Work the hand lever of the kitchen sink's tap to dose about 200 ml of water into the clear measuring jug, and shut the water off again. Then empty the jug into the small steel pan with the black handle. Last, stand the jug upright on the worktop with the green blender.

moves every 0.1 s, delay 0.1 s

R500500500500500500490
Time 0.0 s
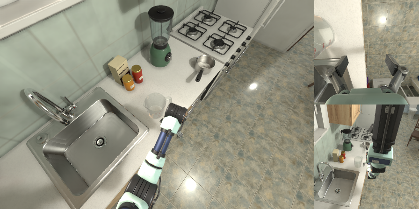C563 R516674301500600500576500435096e484630233

R502500502501499500500
R505501504502497499475
R509501508504494497500
R512501513506491496485
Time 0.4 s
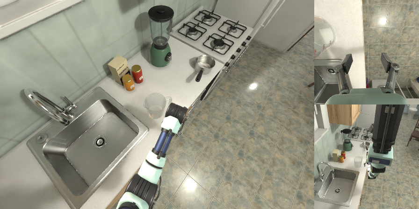C563 R519675303502600504580501440069e484630233

R513499517508488496500
R512498519511485496490
R510496518512484495500
R509496518512484495493
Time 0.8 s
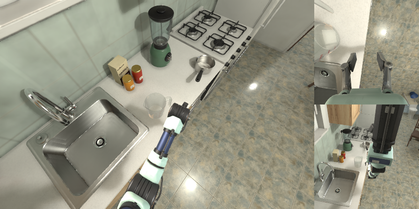C563 R523674311506598519591503458054e485630233

R508495519512484495500
R508495518512484496494
R508494518512484496500
R508494519512484496495
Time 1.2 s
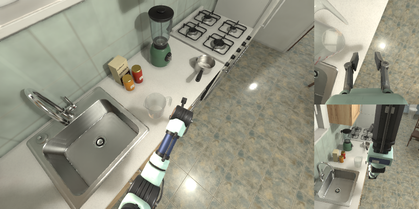C563 R526672318505594534597503478044e487630232

R506493518512484497500
R504493518513484498500
R501491517513484500500
R497490517512484501496
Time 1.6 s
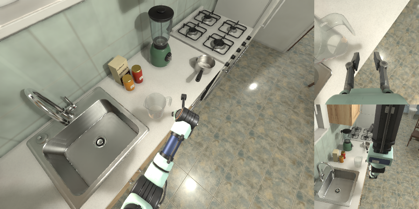C563 R528668326496585552600502504038e489629232

R495489516512483502500
R494489515512484503500
R494489515512485504500
R494489514510486503500
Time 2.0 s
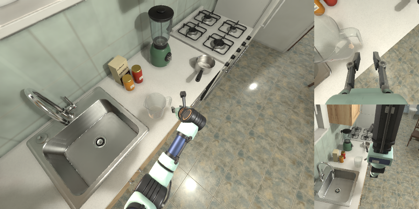C564 R525664333480575563596503526036e493627234

R496492510508489502500
R497494506505493502497
R498498503503496502500
hold
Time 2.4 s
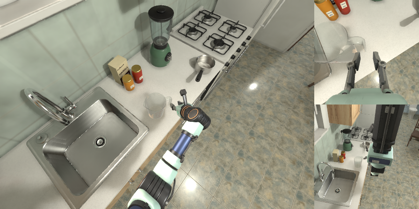C563 R524662335472571565593504536033e495625235

hold
hold
R498503503
R495506506500499500500
R491511512500498499497
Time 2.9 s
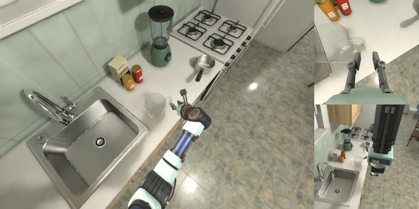C563 R524663336472571565593504536033e495625236

R489515516500498499496
R488517518
R490517517
R491515514500500500500
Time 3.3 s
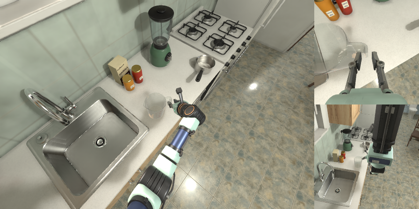C563 R519670343471571564592503538029e495622241

R494513512500500500497
R496510509
R498506506
R499503503
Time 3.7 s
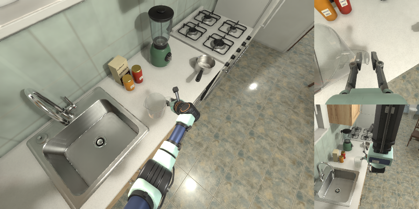C563 R517674347471571564592503539026e496619245

hold
hold
R500500500500500500474
hold
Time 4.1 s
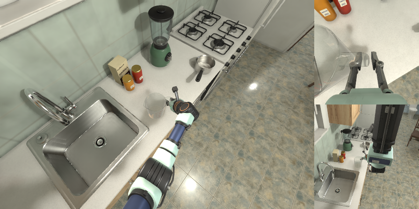C563 R517674347471571564592503539026e496619245

hold
hold
hold
hold
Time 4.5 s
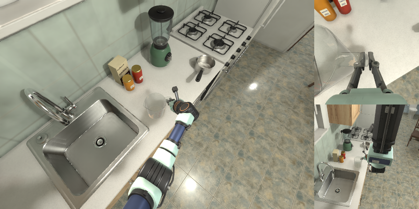C563 R517674347471571564592503539009e496619245

hold
hold
R500496499
R500492498
R501488493
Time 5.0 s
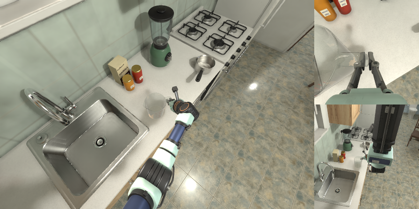C563 R517673347471571564592503538008e495620245

R502486486500501500500
R504485473500502501500
R504486463500502501500
R506489453500502501500
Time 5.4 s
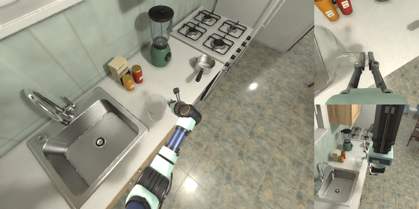C563 R518667337473571565593503536008e492627235

R506492449500502501500
R507494447500502501500
R507494445500503501500
R507494446499503501500
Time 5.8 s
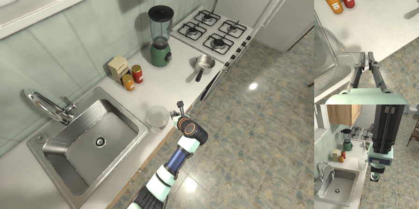C563 R522663313476571566595503532008e487635219

R506494446499502501500
R506494452500502501500
R505495459500502501500
R504496472
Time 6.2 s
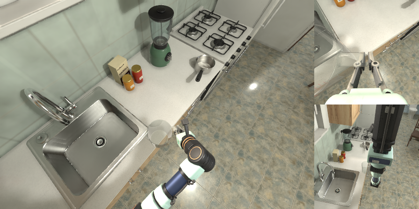C564 R524661295477571567596503529008e481639208

R502498481
R501499491
hold
hold
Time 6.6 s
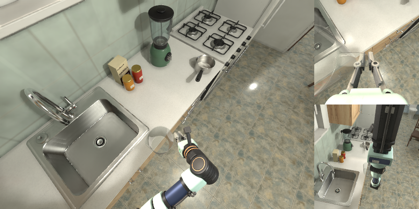C564 R524660290477571567596503529008e479639206

hold
R500500500500501501500 B501500505
B504500514
B507501526
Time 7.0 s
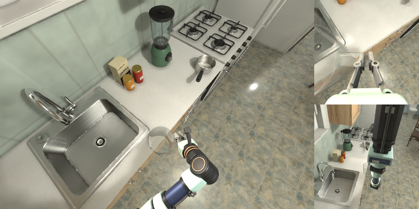C564 R523661291477571567595504530008e479639206

B510502537
B512502547
B514502555
B516503563
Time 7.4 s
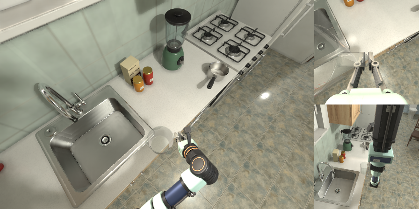C563 R522665297474571565594503534008e482643208

B518503570
B519503575
B519504579
B521504583
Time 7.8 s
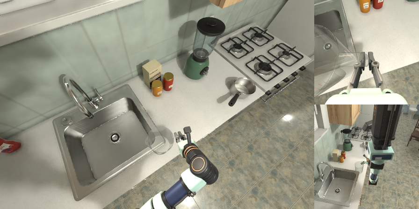C564 R516662300472571565593503536008e478641210

B521504584
B521504584
B521504583
B520504579
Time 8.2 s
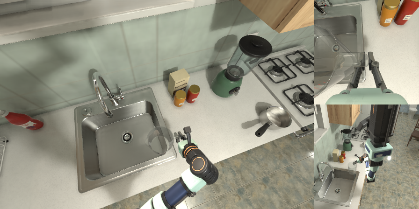C562 R522663298474571566594503534008e482641210

B519504574
B517503569
B516503563
B514502554
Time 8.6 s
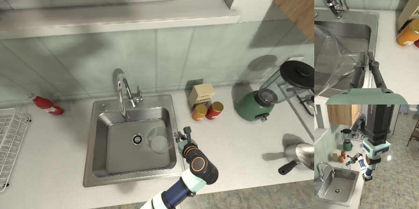C563 R525661298474571565594503534008e485640210

B512502544
B509501534
B506501524
B503500514
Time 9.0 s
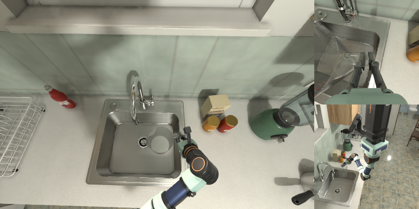C562 R525659297477571567595503530008e481638212

hold
hold
hold
hold
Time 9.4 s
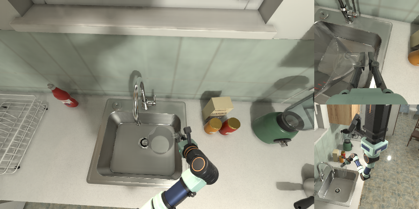C562 R526668292477571567596504529008e481647207

R497504502
R493510505500499501500
R487520510500497501500
R482529514500496500500
R477537517500496500500
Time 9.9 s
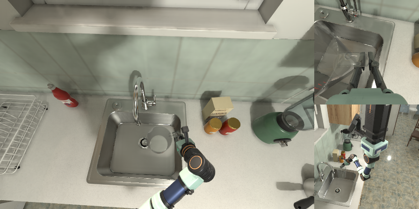C562 R521676296475571566595504532008e480647207

R474542518500496501500
R474546519
R475547519500500500500
R476549519500503500500
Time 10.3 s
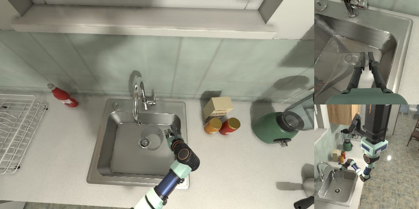C562 R511695304472570565594504535008e477647208

R479547517499505500500
R481544515499505500500
R484538513500504500500
R489526509500503500500
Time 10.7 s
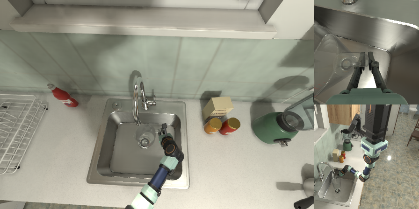C562 R503713311477571567596504529008e477647211

R493516505
R497507502499501500500
R499503501500501501500
R500500501
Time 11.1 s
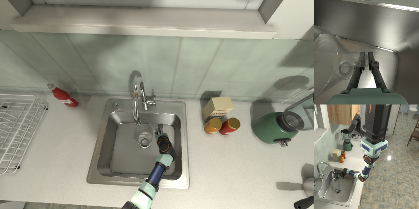C562 R501717312478571567596504527008e477646213

hold
hold
R500503500
R499507500500500500500
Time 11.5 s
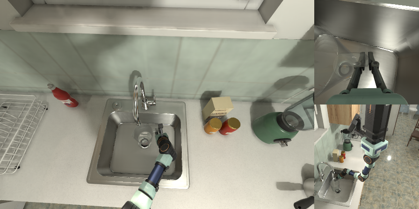C562 R501718312478571567596504527008e478646213

R499511500
R499513501
R499512500
R499510500500500499520
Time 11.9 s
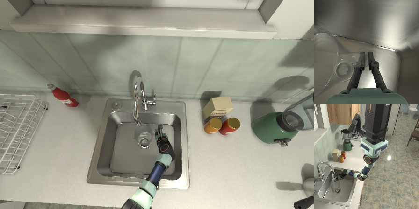C562 R500723313478570568596504527008e479646215

hold
hold
R500500500
hold
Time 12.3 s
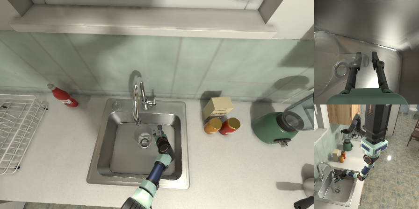C562 R500724313479571568596503527029e479646215

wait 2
R501497497
R502493493
R504488487
R505482483
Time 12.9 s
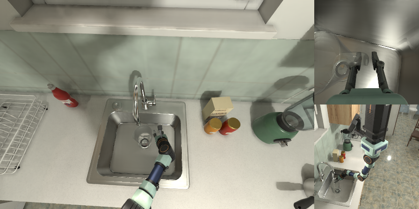C562 R501722311479571568596503527029e477647212

R508475480500499500500
R510470481501498500504
R510467491502497499500
R508464503504497499505
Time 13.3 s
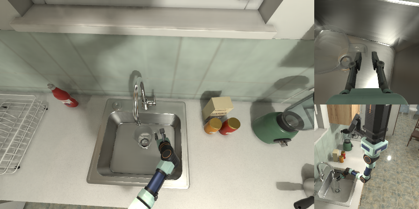C562 R505710303478570568596502529033e474648204

R504462519505497500500
R500461529506497501500
R498458537506497502500
R496459537506498502500
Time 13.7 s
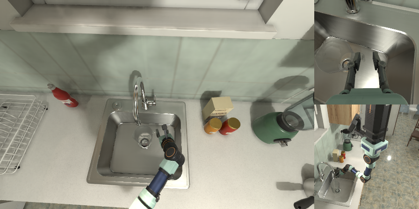C562 R505694313475565572594500533034e476647209

R495459537506499503500
R493460535506499504500
R493458535505500504500
R493458534504500504500
